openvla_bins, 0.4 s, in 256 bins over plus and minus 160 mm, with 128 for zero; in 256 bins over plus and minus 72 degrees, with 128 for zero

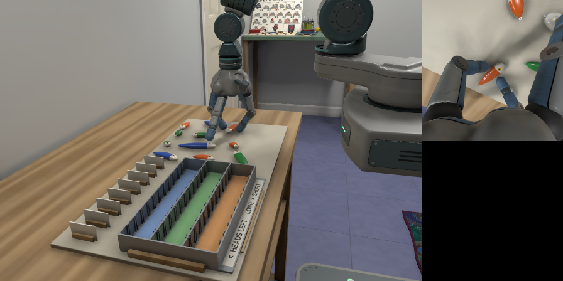R 56 -42 967, 4 92 40, -88 -16 45, 29, tips 0 -24 157, 124 0 138, 0 24 157, -124 0 138. Base. Camera 370, -4 -92 -39

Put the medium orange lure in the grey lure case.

128 126 127 128 128 128 22 128 134 128 128 128 128 128 123 128 128 128 128 128 128 128
